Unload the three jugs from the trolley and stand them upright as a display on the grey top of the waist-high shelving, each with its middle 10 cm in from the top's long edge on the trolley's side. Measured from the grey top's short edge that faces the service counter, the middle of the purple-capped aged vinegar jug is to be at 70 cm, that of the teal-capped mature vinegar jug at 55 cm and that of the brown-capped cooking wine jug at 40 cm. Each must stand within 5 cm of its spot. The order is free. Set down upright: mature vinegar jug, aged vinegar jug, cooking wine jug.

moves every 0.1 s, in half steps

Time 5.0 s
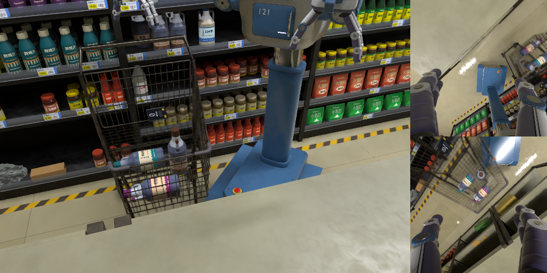C537 R443572504500600500588500453126t500425646i512574647m488574647e489505577 L569573432500600500412500548126t500575645i512426647m488426647e609504509

R504500505 L502500506
R500502506 L503502503
R500516504e483544451 L503516503e473548457
R501534504e483562451 L503534503e473564459
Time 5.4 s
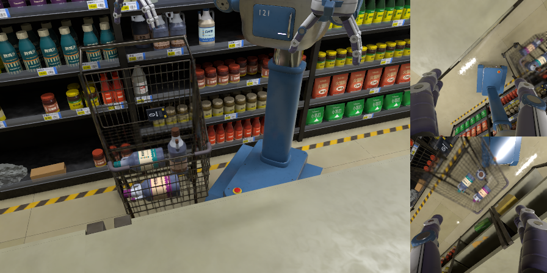C537 R443575504500600500588500453126t500425646i512574647m488574647e489506577 L569575432500600500412500548126t500575645i512426647m488426647e609505508

R501546504e484570453 L501546504e473572459
R501548504e484568453 L501548504e473570459
R502544506e484566453 L503544503e473570459
R502534506e485566454 L503534503e474568461
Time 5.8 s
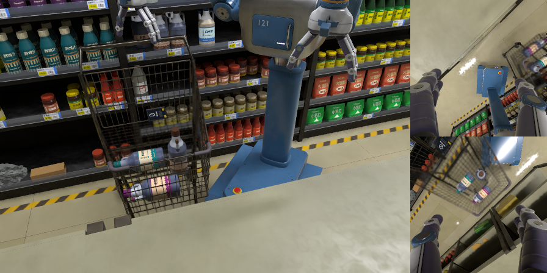C537 R443585504500600500588500453126t500425646i512574647m488574647e489515576 L569586432500600500412500548126t500575645i512426647m488426647e609514508

R502520506e486562454 L504522505e475566463
R502506506 L502506506
hold
hold
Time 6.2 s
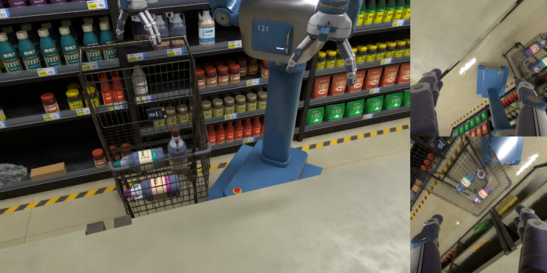C537 R443587504500600500588500453126t500425646i512574647m488574647e489520577 L569587432500600500412500548126t500575645i512426647m488426647e609519508

hold
hold
R501500504500544500500t500510500i500490500m500490500
R501500504500590500500t500507502i500496501m500496501
R502498506500610500500t500519505i500486504m500486504
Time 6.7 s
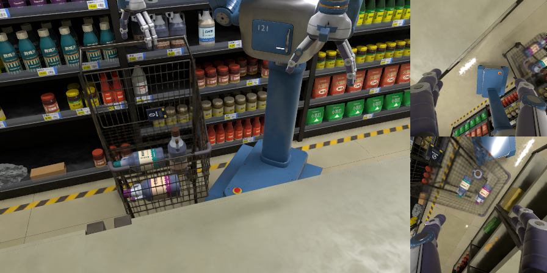C537 R443587504500600500569500427118t500432646i512567647m488567647e489520576 L569587432500600500412500548126t500575645i512426647m488426647e609519508

R502498506500608500500t500502499i500497499m500497499
R502498506500606500500t500498497i500499498m500499498
R501498504501610502500t500495496i500502497m500502497
R501498504501608502500t500500499i500501499m500501499
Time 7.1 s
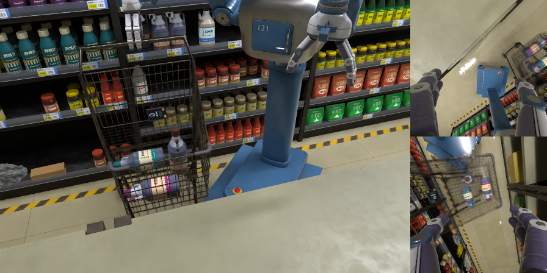C537 R443587504500600501496501400113t500434646i512564647m488564647e489520576 L569587432500600500412500548126t500575645i512426647m488426647e609519508

R502498506500608500500t500519502i500485502m500485502
R502498506500608500500t500501500i500499500m500499500
R502498506500608500500
R502498506500608500500
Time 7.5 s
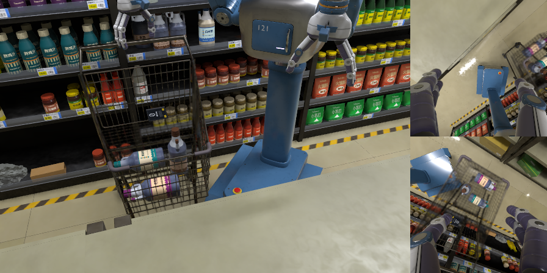C537 R443587504500600501425501434103t500440646i512560647m488560647e489520576 L569587432500600500412500548126t500575645i512426647m488426647e609519508

R502498506500608500500
R501498504501608502500
R501502504500602500500
R503518501497572499500
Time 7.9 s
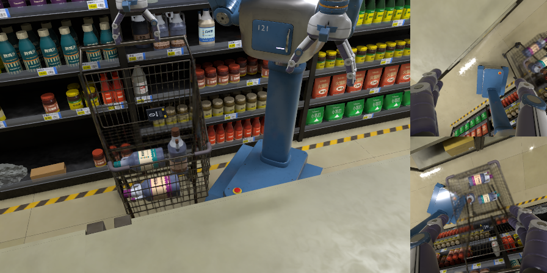C537 R443587504501600501400501506109t500436646i512563647m488563647e489520576 L569587432500600500412500548126t500575645i512426647m488426647e609519508

R501538497495534498500
R500562494494518496500
R499580492493518494500
R498592490491520493500
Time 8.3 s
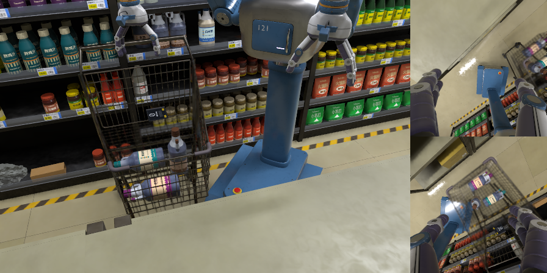C537 R443600501504600497404505526109t500436646i512563647m488563647e485522575 L569587432500600500412500548126t500575645i512426647m488426647e609519508

R498600490488520490500
R501600491488520490500
R503598492488522490500
R504594494489522489500
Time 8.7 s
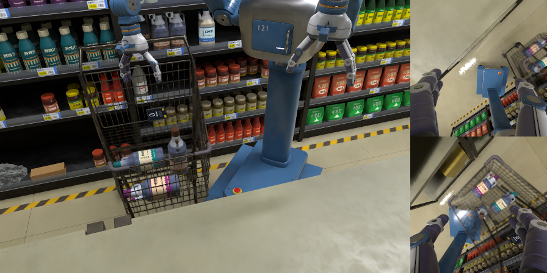C537 R443622498511599487410515540110t500436646i512563647m488563647e477528573 L569587432500600500412500548126t500575645i512426647m488426647e609519508

R505594496489522489500
R504590499489522489500
R504592499491524488500
R503590501494524490500
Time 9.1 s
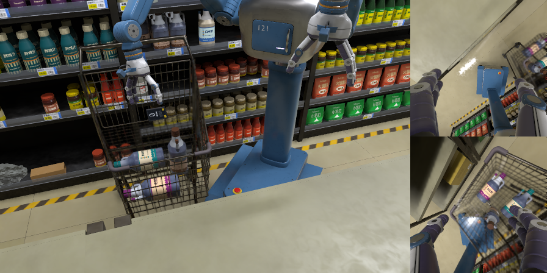C537 R444642496517596478419526553110t500436646i512563647m488563647e469537569 L569587432500600500412500548126t500575645i512426647m488426647e609519508

R504590505495524491500
R505588507495524493500
R503586507496524495500
R502588510499524496500
